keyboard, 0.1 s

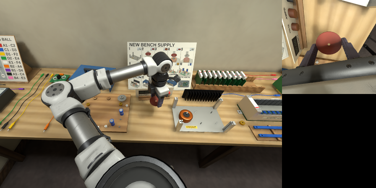R 78 493 402, 0 100 0, 39 0 -92, 63. Base. Head 0 48. Camera 609, 0 74 67, 100 0 0

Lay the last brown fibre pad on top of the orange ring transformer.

> d19 r1 s5 q4 x9
